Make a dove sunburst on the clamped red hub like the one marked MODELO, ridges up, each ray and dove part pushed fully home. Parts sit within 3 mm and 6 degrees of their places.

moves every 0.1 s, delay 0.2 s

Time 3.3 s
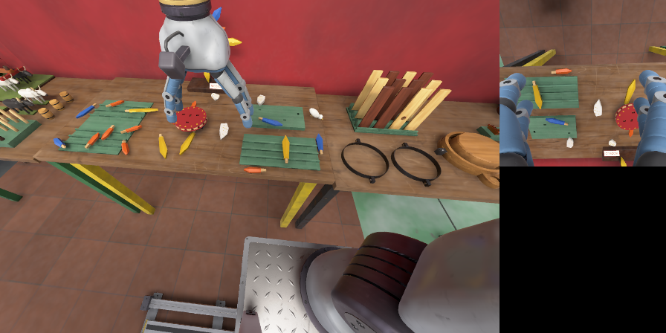C555 R482552321501600499401501510126t518426647i518574647m482574647r482426647e543463255

hold
B500503500
B500511500
B500522500
B500534500
B500544500
B500552500
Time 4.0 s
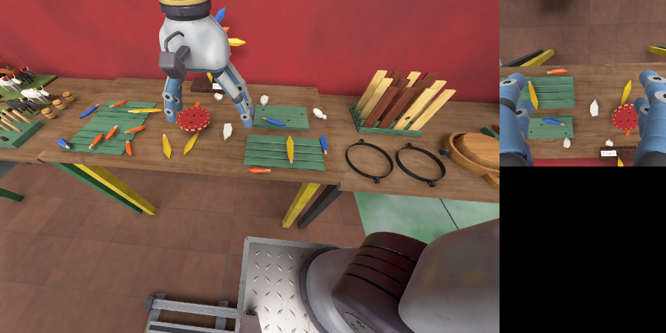C555 R482552321500600499401501510126t518426647i518574647m482574647r482426647e542463255

B499558500
B499563500
B500567500
B500568500
B500567501
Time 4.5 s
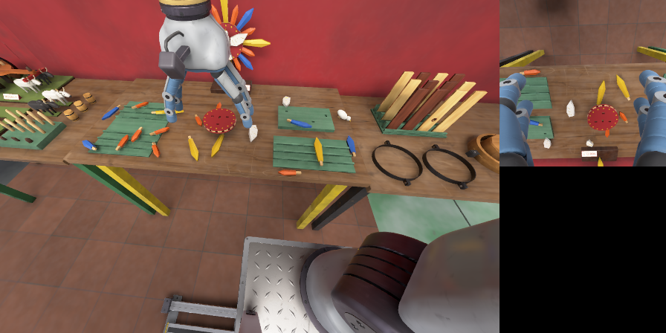C555 R482552321501600499401501510126t518426647i518574647m482574647r482426647e542463255

B500564501
B499559500
B499553500
B500545500
B501535500
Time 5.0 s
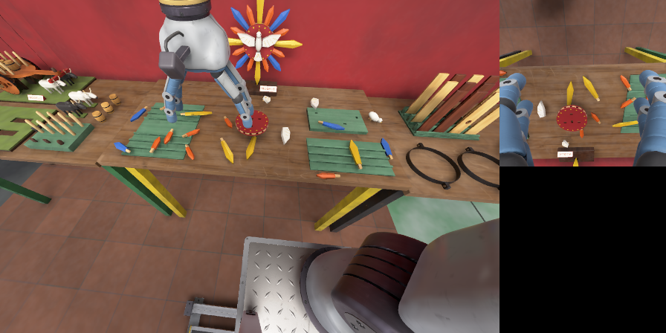C555 R482552321501600499401501510126t518426647i518574647m482574647r482426647e543463255

B500524500
B499513500
hold
hold
hold
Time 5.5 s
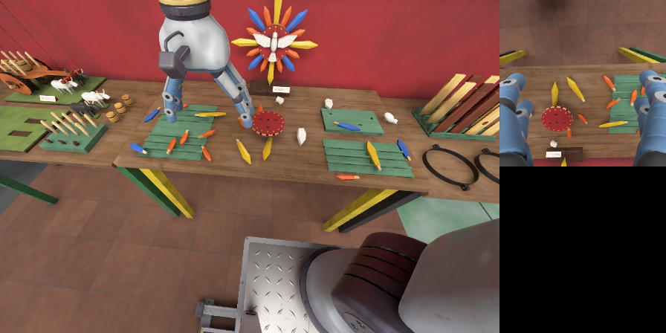C555 R482552321501600499401501510126t518426647i518574647m482574647r482426647e543463255

hold
hold
R500502500
R500508501e501507502
R500516502e502516504
R500523502e503521505
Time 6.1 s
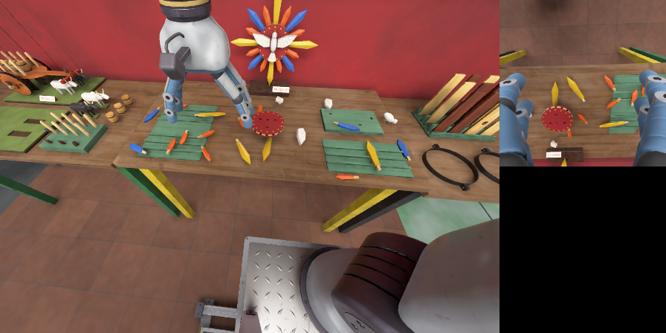C555 R482553321501600499401501510126t518426647i518574647m482574647r482426647e542462255

R500525500e503521505
R500525500e503520504
R500521499e503520503
R500519499e504520502
R500517499e504520502
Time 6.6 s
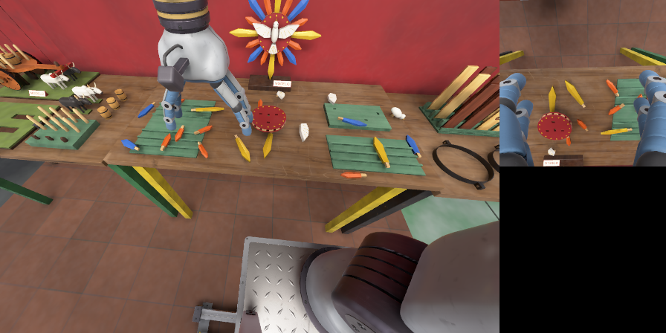C555 R481554318501600499401501510126t518426647i518574647m482574647r482426647e544463253

R500511499e504517500
R500503498
hold
hold
R500501501
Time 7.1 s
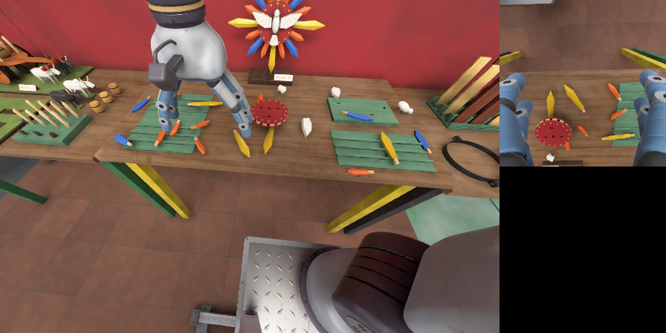C555 R481552315501600499401501510126t518426647i518574647m482574647r482426647e545463252

hold
R501500508t500503500i500497500m500497500r500503500
R502499520500499500500t500507500i500493500m500493500r500507500
R504501536500496500500t500510500i500490500m500490500r500510500
R506506549500492500500t500510500i500490500m500490500r500510500
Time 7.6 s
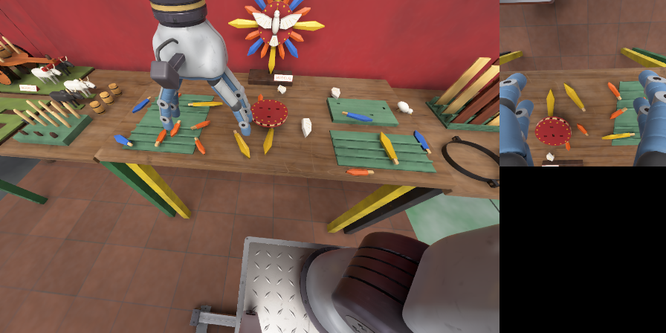C555 R481552319501600499400501510124t518430647i518570647m482570647r482430647e543463254

R507511558500489500500t500509500i500490500m500490500r500510500
R507512560501488500500t500507500i500490500m500490500r500510500
R507512560501487500500t500505500i500489500m500489500r500511500
R507511560501486500500t500505500i500489500m500489500r500511500
R507512560501486500500t500506500i500489500m500489500r500511500
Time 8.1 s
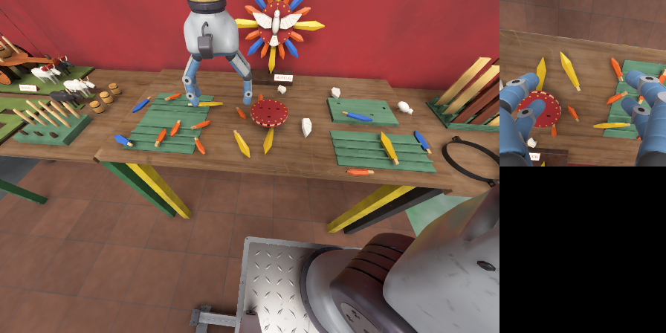C555 R485557348500600499400500490094t518443647i518554647m482554647r482446647e533467273

R507512559501486500500t500507500i500489500m500489500r500511500
R507512559501486500500t500508500i500489500m500489500r500511500
R507511559501486500500t500509500i500489500m500489500r500511500
R507513559501486500500t500509500i500488500m500488500r500512500
R507517558501487500500t500509500i500495500m500495500r500505500
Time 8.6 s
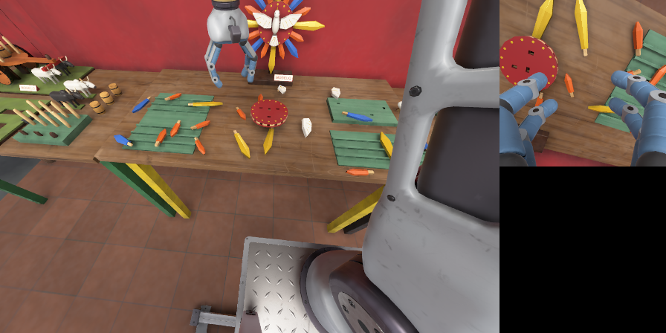C555 R489563380500600499406500465067t518454647i518538647m482538647r482462647e527478297

R505528548501487500500t500509500i500495500m500495500r500505500
R503542533501488500500t500509500i500497500m500497500r500503500
R502547518501492500500t500505500
R501543506501496500500t500506500
R500529500t500505499i500493498m500493498r500507498
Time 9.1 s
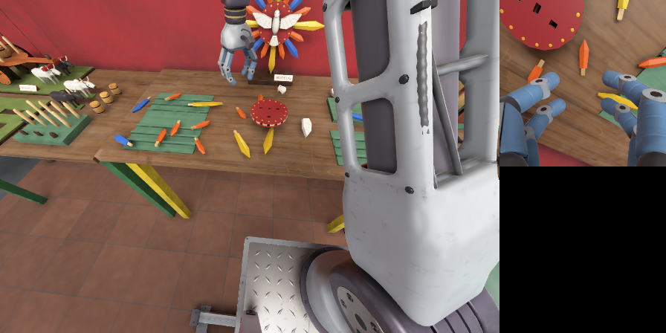C555 R491583402500600499417499445045t518468647i518529647m482529647r482471647e523492317

Rt500502500i500499500m500499500r500501500
R500502500t500501500
hold
hold
R500510496t500501500i500499500m500499500r500501500
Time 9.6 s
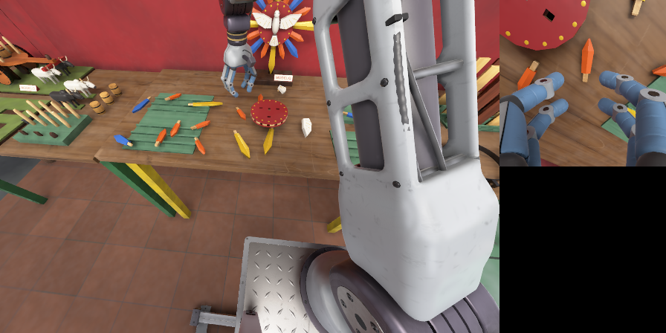C555 R491588402500600500417500444040t518472647i518528647m482528647r482472647e523494319

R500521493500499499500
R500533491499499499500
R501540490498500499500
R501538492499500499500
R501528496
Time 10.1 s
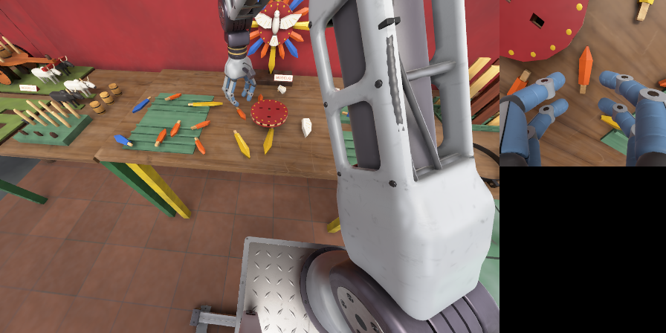C555 R492601399501600498417500444038t518472647i518527647m482527647r482473647e521496320

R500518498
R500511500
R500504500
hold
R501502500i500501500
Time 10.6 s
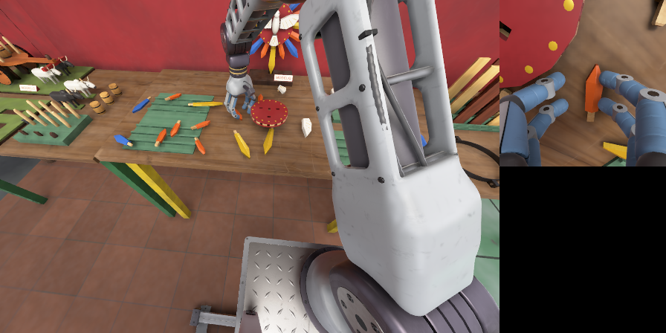C555 R492609398501600498417500444038t518472647i518527646m482527647r482473647e520499323

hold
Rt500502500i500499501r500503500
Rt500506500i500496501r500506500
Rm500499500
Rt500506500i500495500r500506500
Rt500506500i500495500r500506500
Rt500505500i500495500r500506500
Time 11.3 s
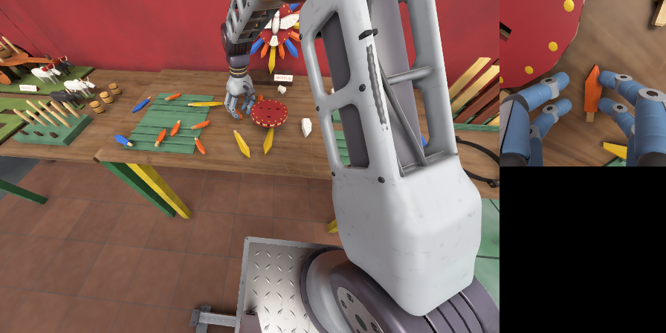C555 R492609397501600498417500444030t518479647i518525647m482527647r482479647e520499323

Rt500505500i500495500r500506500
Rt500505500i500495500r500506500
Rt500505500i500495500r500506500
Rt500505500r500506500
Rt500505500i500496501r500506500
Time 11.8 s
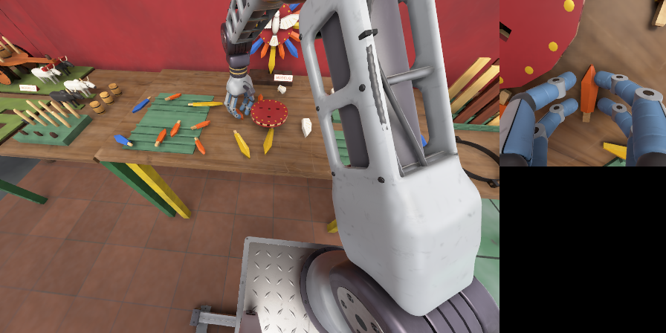C555 R492609397501600498417500444017t518487647i518520646m482526647r482487647e520499323

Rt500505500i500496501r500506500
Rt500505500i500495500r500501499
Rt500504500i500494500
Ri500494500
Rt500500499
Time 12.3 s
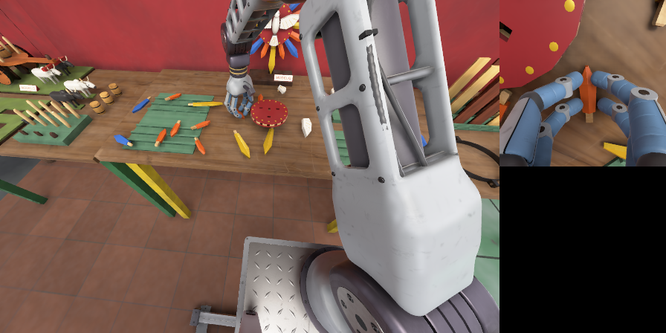C555 R492609397501600498417500444007t518494647i518517647m482526647r482492647e520499323

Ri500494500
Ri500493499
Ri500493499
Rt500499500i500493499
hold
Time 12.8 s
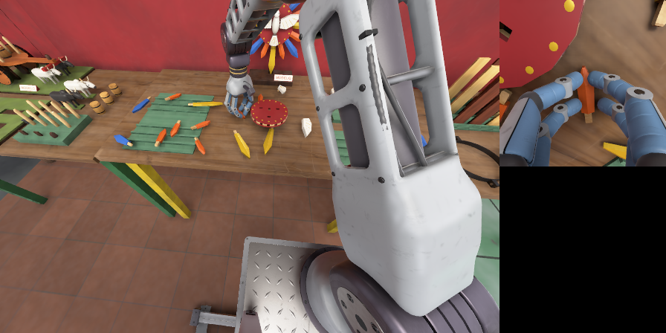C555 R492609397502600498417500444004t518493646i518513647m482526647r482491647e520499323

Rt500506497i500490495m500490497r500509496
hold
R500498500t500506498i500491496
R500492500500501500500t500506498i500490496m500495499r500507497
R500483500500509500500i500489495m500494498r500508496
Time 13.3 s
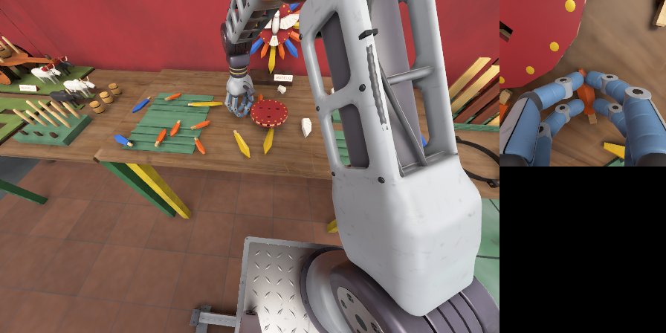C555 R492609397502600498417500444000t518495645i518511646m482520645r482494645e520499322

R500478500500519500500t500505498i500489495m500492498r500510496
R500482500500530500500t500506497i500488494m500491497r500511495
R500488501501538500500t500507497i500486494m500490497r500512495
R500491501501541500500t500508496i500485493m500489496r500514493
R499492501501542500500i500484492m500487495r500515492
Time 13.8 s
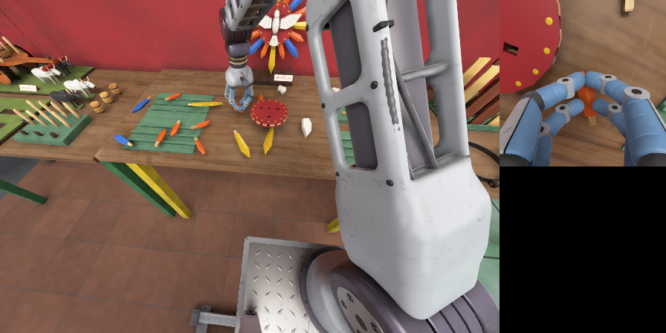C555 R492600398501600499401501489000t518497645i518509646m482519645r482494646e521495320

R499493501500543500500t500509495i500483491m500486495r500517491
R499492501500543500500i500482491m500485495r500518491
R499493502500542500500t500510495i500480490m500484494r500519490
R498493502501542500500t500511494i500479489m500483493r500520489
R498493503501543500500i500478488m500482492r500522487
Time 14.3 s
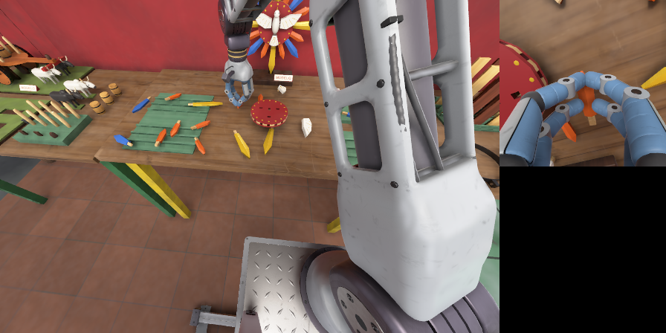C555 R491596398501600499417502556000t518498644i518509646m482518645r482493646e522494319

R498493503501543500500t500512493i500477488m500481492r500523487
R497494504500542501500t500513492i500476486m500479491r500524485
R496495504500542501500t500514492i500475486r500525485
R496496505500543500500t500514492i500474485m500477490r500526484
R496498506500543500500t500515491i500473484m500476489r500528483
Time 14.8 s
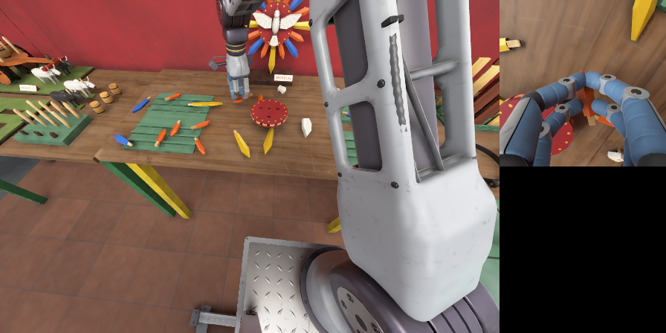C555 R490593400500600499489501599000t518498644i518509646m482518645r482493646e521495319

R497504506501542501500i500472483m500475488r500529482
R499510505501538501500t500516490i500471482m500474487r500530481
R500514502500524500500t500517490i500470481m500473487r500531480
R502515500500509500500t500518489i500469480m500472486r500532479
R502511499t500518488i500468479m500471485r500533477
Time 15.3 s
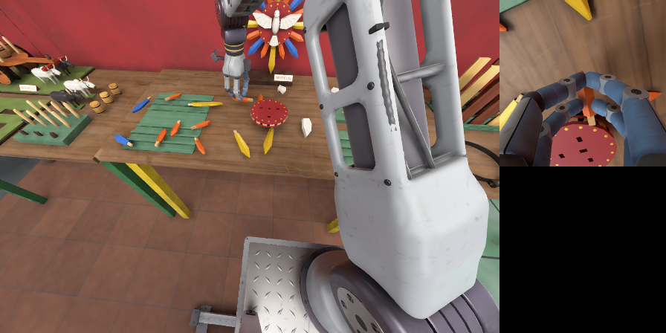C555 R489597403500600500548500588000t518499644i518509646m482518645r482493646e520497321

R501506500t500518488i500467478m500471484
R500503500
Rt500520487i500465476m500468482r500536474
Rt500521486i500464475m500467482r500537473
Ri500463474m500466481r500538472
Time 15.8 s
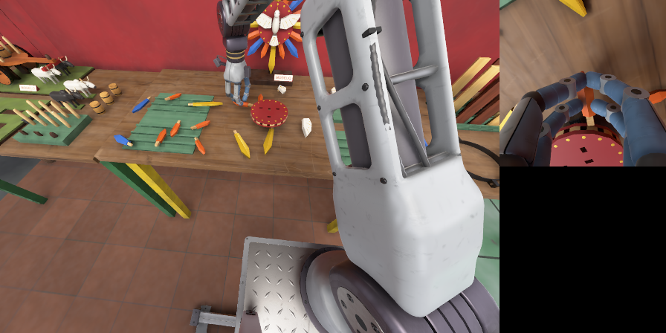C555 R489600402500600500548500588000t518499644i518509646m482517645r482493646e520498322

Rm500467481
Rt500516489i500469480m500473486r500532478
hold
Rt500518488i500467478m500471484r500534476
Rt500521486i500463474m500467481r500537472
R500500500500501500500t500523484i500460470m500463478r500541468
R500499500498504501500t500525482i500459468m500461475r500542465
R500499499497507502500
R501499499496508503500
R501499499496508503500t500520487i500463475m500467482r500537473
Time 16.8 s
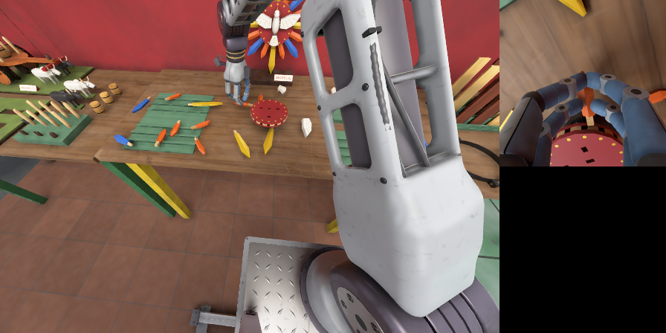C555 R489599402498600498553503585000t518500643i518509646m482517645r482492647e521498322

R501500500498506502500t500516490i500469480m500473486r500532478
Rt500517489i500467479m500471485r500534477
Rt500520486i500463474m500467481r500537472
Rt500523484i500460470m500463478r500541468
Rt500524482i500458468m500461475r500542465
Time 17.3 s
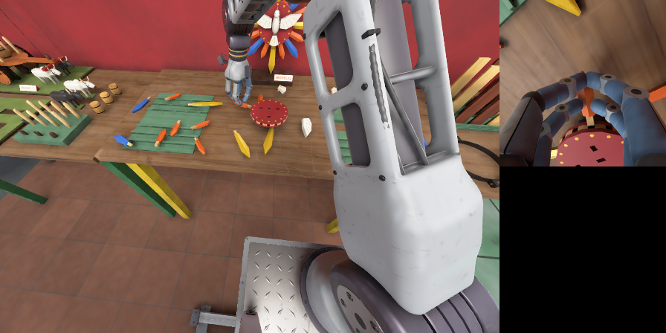C555 R489599402495600495559507580000t518500643i518509646m482517645r482492647e522499323

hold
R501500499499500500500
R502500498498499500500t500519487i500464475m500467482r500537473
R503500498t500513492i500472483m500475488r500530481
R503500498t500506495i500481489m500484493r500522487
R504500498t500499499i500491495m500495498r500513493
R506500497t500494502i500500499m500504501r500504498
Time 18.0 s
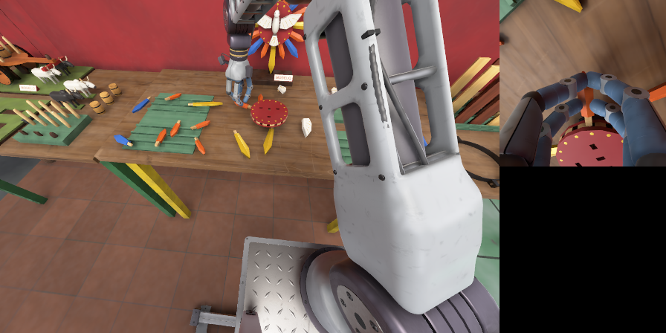C555 R490599401495600493559508581000t518499643i518509646m482516645r482492647e522499323

R507500497t500495502
R507500497i500499500
R506500497t500509495i500484492m500486495r500519490
R505500497t500522487i500467479m500469484r500534477
R504500497t500527481i500459468m500461475r500541467
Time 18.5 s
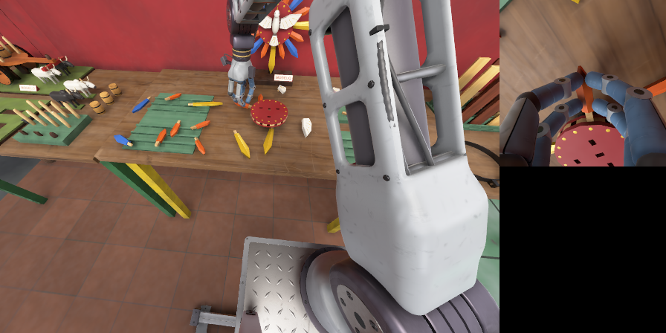C555 R493599400495600493559508580000t518495644i518510645m482517645r482494646e524497322

R504500498t500525483i500463472m500468480r500530475
R505500498t500525482i500462471m500467479r500530475
R505500498t500493504i500504503m500505504r500493506
R503500498t500496504i500501503m500503504
Rm500502504
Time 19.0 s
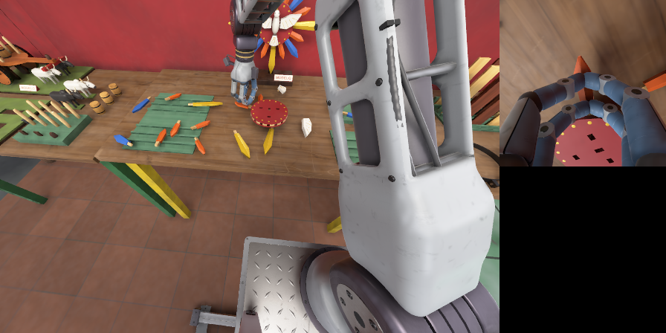C555 R495599398495600493559508581000t518498643i518507644m482512643r482503641e525496321

Rt500502501i500497501m500497501
Ri500495500m500495500
Rt500502500m500494500
Rm500494500
Rm500494500
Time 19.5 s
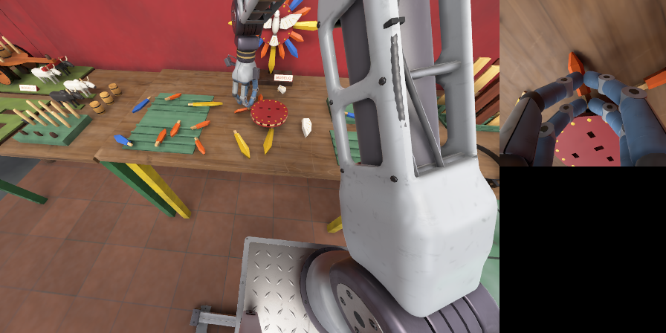C555 R496599398495600493559508581000t518494647i518508648m482513647r482497647e525496321

R500500500m500494500
Rt500504498i500493497m500495498r500505498
Rt500505498i500492497m500495497r500506497
hold
Rt500505498i500492497m500495497r500506497
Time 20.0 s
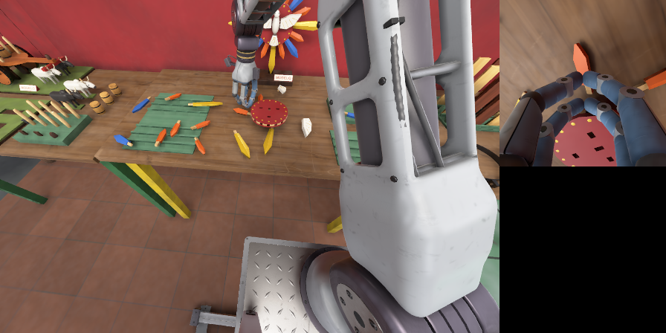C555 R496599398495600493559508581000t518494647i518506648m482508647r482496647e525496321

R499496500500499500500t500504498i500493497m500495498r500505498
R498483501502495499500t500497499i500501498m500502499r500496499
R495476502504491498500t500485500i500514499m500513500r500484500
R488488503505488497500t500480500i500520500m500518500r500478500
R485504504505487497500t500483500
R490507503503492498500t500492500i500510500
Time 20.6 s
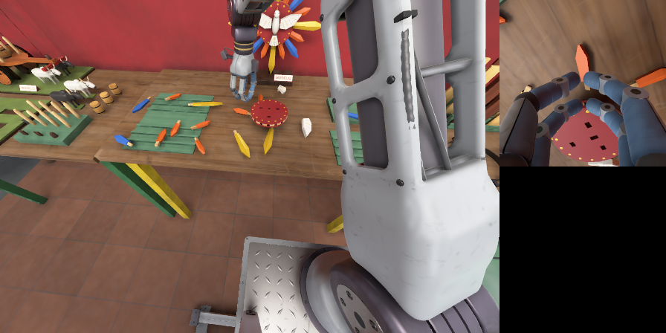C555 R492593399499600498547502588026t518478647i518520647m482521647r482480646e524493319

hold
Rm500501500
hold
R500504500t500501500m500499500r500501500
R502515500500498500500i500499500
R503527500500497500500
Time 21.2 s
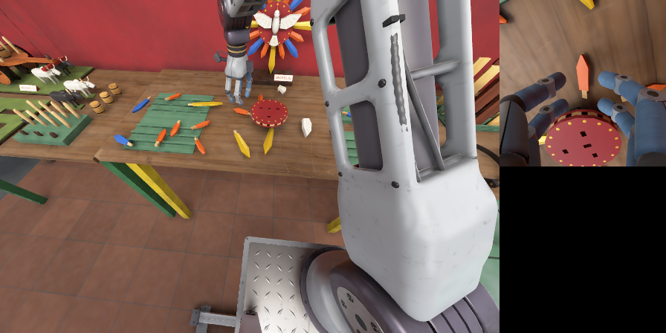C555 R491596400500600500543500591036t518474647i518526647m482526647r482474646e522494319

R503533499
R501531499500499500500
R501521500500499500500
R500511500
R500503500
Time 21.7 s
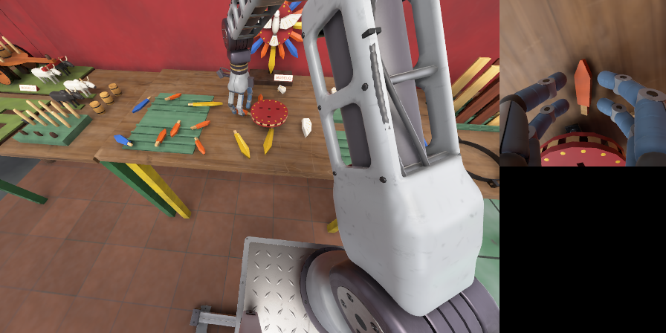C555 R492610400500600500540500592035t518474647i518525647m482526647r482474646e521499323

hold
R500500500
hold
Rt500503500i500497500m500498500r500502500
Rt500506500i500495500m500495500r500505500
Ri500495500m500495500
Rt500506500i500495500m500495500r500505500
Rt500506500i500495500m500495500r500505500
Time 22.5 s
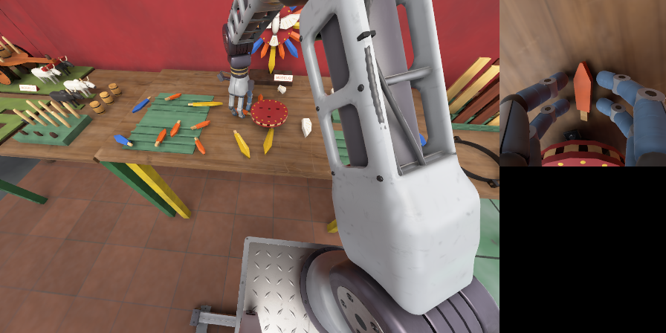C555 R492610400500600500540500592027t518478647i518522647m482523647r482477646e521499323

Rt500506500i500495500m500495500r500505500
Rt500501500i500499500m500495500r500505500
Rm500495500r500505500
Rm500499500r500505500
Rt500511496i500486495m500487495r500512496
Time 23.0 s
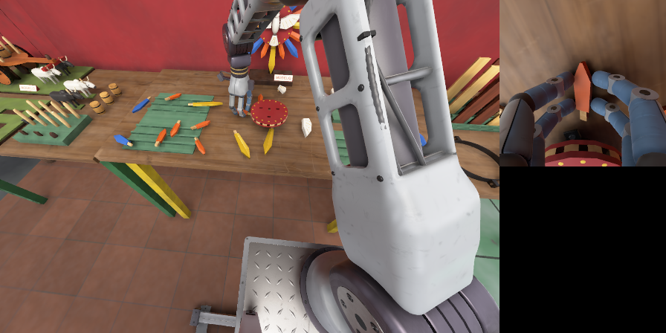C555 R492610400500600500540500592020t518483647i518519647m482517647r482484647e521499323

Rt500524489i500468484m500470484r500528485
Rt500533481i500455471m500456470r500542471
Rt500524486i500463477m500464476r500536476
Rt500525485i500465479m500467479r500538473
Rt500527484m500468481r500540472
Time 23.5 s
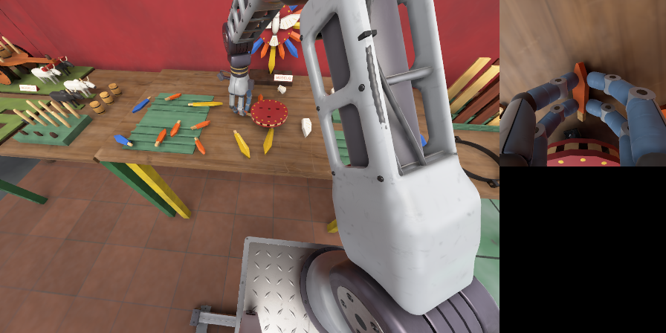C555 R492610400500600500539500592007t518488645i518511644m482509643r482487646e521499323

Rm500468481
Rm500468480r500539471
Rt500518491i500477488m500478488r500528483
R500503500t500504498i500494498m500494498r500507497
R500503499t500499500i500500501m500500499r500499500
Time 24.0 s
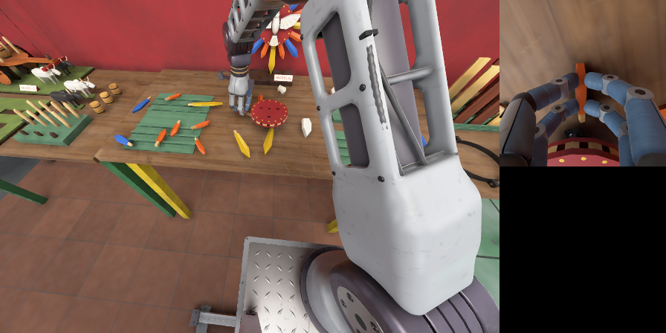C555 R492609400500600500539500592003t518490644i518509643m482508643r482489645e521499323

R499503498i500501500m500501500
R499502498r500499500
Rt500500499
hold
Rr500501500
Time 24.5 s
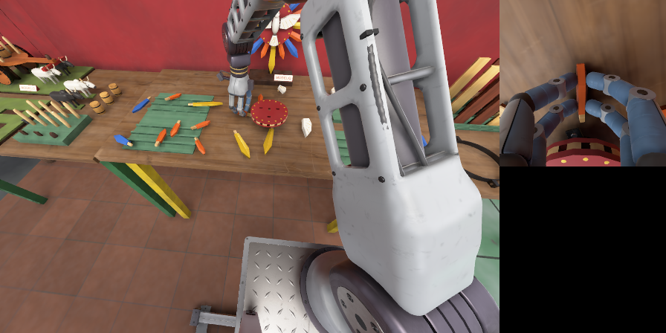C555 R492609399500600500540500592008t518487644i518511643m482510643r482486646e521499323

Rt500501500
R499500499t500499500i500502500m500502500r500499500
R499499498t500493501i500509501m500510501r500492500
R499497497t500485501i500516502m500518502r500485500
R499496497t500488502i500514503m500514503r500488501
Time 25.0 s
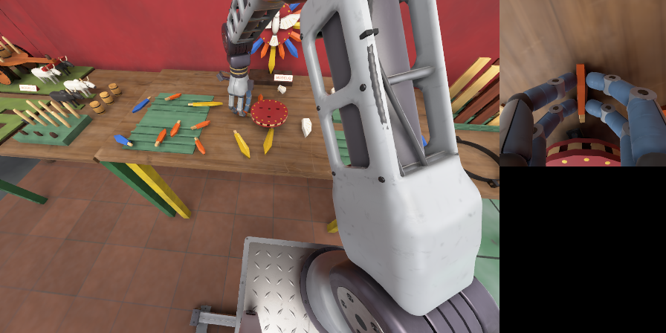C555 R492609398500600500540500592013t518485644i518514644m482513643r482484646e521499322

R498496496i500508502r500493501
R497497495i500503501
R497498494
R497499493m500501500
R497499492
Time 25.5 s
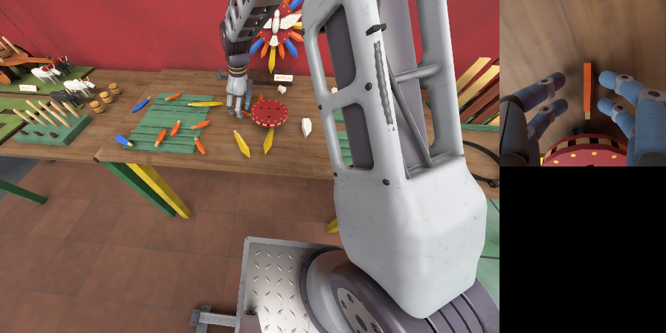C555 R490608396500600500540500592038t518473646i518527646m482526646r482473647e520497320

R497498492
R497498492
R496500491
R496500491
R496499492
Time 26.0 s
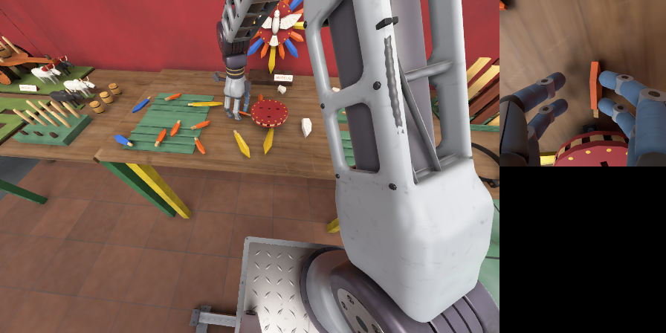C555 R489607392500600500540500592038t518473646i518527646m482527646r482473647e520494318

R497498493
hold
hold
hold
hold
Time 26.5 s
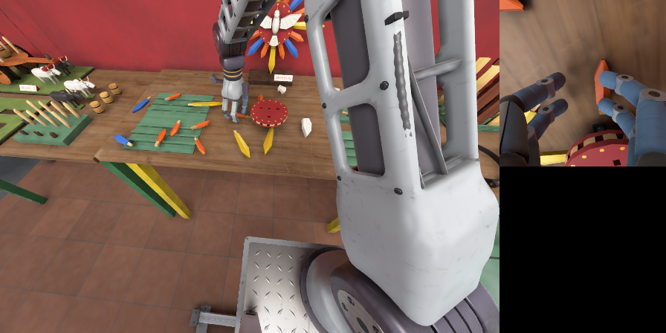C555 R487607389500600500540500592038t518473646i518527646m482527646r482473647e519493316

R500490500r500501500
R501478501500499501500t500504499i500494499m500494499r500506499
R503466504502494504500t500501500i500499500m500499500r500501500
R506463507503489506500
R507477510503490505500i500502501m500502501
R506498511502494503500
